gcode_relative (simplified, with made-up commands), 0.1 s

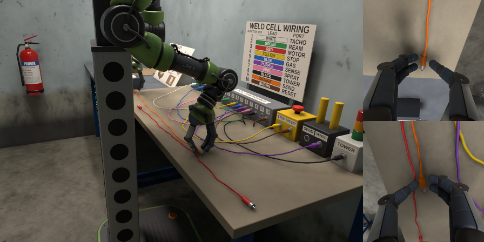R 138 -226 23, 0 0 -100, 98 19 0, 21, tips 0 -20 145, 12 18 147, -12 19 147. L 41 559 35, 0 0 -100, -100 -9 0, 22, tips 0 20 145, 12 -19 146, -12 -19 147. Base. Camera -177 -981 436, 29 88 -37, 95 -30 2

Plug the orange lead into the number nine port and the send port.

T1 G91 G1 X1.8 Y0.6 Z0.0
T2 G91 G1 X-0.4 Y0.4 Z-3.3 A0.0 B0.0 C-0.3 S21.0
